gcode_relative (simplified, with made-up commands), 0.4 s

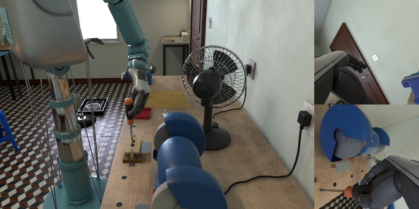R 59 -629 209, -45 11 -88, -20 -98 -1, 22, tips 15 28 124, 21 64 125, 4 66 126. L 365 305 223, 71 -22 -67, -70 -10 -71, 96, tips 15 12 123, 21 -106 124, 4 -106 125. Base. Camera -335 -1312 577, 54 74 -41, 80 -60 -2

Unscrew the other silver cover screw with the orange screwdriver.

T1 G91 G1 X-0.1 Y-0.1 Z-3.4 A-0.1 B0.2 C-1.6 S7.1
